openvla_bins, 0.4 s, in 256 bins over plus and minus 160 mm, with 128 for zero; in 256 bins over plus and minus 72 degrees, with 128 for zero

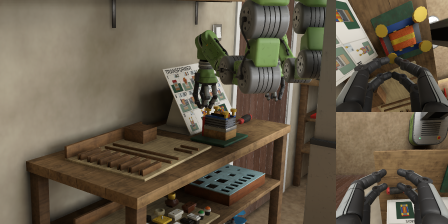R 480 -67 2136, -2 97 22, -59 17 -79, 22, tips 18 -19 147, 18 19 147, -18 19 147, -18 -19 146. L 146 -26 1893, -2 97 23, 51 20 -83, 9, tips 19 12 146, 18 -13 146, -18 -6 143, -18 6 143. Base. Camera 536, 2 -97 -22

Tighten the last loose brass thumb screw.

128 128 128 128 128 128 46 128 128 128 128 128 128 128 128 128 128 128 128 128 125 140 126 213 147 0 128 128 128 128 128 128 128 128 128 128 128 128 128 128 128
